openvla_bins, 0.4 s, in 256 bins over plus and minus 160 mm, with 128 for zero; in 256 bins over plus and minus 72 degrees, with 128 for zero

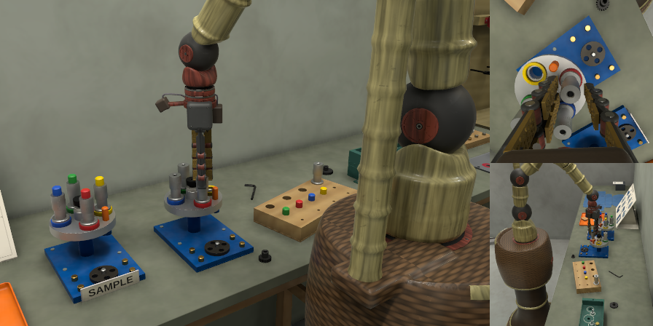R -96 29 1117, -1 93 37, 4 37 -93, 36. Base. Camera 618, 1 -93 -37

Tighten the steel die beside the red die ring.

128 128 129 128 54 99 70 128 128 128
